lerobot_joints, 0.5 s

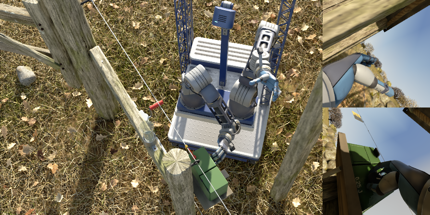R joints -19 22 32 131 -133 102 107, 642 67 884, 82 -56 -14, 43 44 79, 19, tips 12 22 103, 28 54 104, 4 53 104, -10 55 101. L joints -17 -34 -13 98 83 -20 3, 493 225 1357, 83 -33 45, -33 -94 -8, 81, tips 13 10 103, 18 -89 104, 3 -89 105, -11 -90 102. Torso joints 223. Camera 1373 213 2888, -42 -20 -89, -27 96 -9
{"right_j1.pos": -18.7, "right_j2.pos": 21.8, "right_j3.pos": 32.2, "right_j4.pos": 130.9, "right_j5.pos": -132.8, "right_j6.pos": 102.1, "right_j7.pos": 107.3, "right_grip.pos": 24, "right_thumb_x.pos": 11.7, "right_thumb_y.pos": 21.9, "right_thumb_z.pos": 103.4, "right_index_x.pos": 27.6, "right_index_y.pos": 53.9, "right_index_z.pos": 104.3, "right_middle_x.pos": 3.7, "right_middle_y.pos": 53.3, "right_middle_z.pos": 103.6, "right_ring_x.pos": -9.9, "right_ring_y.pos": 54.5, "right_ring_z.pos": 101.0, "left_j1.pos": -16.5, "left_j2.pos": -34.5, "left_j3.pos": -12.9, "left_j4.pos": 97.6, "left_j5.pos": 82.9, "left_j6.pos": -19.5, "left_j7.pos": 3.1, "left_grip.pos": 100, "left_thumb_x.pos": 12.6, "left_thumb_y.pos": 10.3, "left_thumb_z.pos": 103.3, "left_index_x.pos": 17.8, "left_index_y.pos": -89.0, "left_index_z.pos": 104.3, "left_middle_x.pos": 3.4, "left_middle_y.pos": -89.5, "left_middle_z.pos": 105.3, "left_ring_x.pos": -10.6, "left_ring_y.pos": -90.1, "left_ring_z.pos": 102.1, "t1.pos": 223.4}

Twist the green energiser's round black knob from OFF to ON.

{"right_j1.pos": -19.4, "right_j2.pos": 23.5, "right_j3.pos": 32.3, "right_j4.pos": 130.3, "right_j5.pos": -133.0, "right_j6.pos": 105.6, "right_j7.pos": 111.1, "right_grip.pos": 0, "right_thumb_x.pos": 23.6, "right_thumb_y.pos": 46.6, "right_thumb_z.pos": 94.2, "right_index_x.pos": 16.3, "right_index_y.pos": 34.2, "right_index_z.pos": 95.7, "right_middle_x.pos": 3.8, "right_middle_y.pos": 49.2, "right_middle_z.pos": 101.5, "right_ring_x.pos": -10.1, "right_ring_y.pos": 52.8, "right_ring_z.pos": 102.0, "left_j1.pos": -16.5, "left_j2.pos": -34.5, "left_j3.pos": -12.9, "left_j4.pos": 97.6, "left_j5.pos": 83.0, "left_j6.pos": -19.5, "left_j7.pos": 3.0, "left_grip.pos": 100, "left_thumb_x.pos": 12.6, "left_thumb_y.pos": 10.3, "left_thumb_z.pos": 103.3, "left_index_x.pos": 17.8, "left_index_y.pos": -89.0, "left_index_z.pos": 104.3, "left_middle_x.pos": 3.4, "left_middle_y.pos": -89.5, "left_middle_z.pos": 105.3, "left_ring_x.pos": -10.6, "left_ring_y.pos": -90.1, "left_ring_z.pos": 102.1, "t1.pos": 223.4}
